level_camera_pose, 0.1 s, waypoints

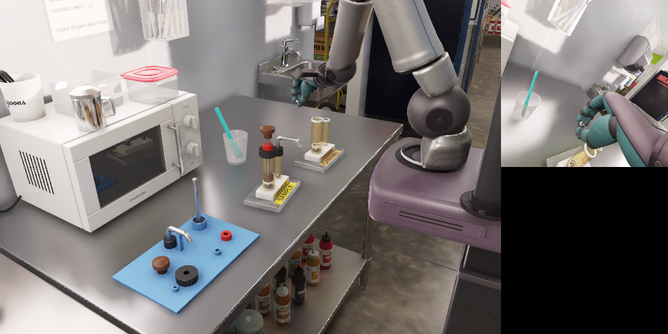R 132 416 1239, -20 90 37, -27 -42 87, 8, tips 15 34 124, 24 57 125, 7 57 125, -10 42 59, -22 41 54. Base. Camera 660, -1 46 89, 100 3 0
R533604560480590537473458587008t500500500i500500500m500500500r500500500l500500500 B500500500

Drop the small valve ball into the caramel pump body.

R552617580496599514487486598000t500507498i499497499m500497499 B500501500
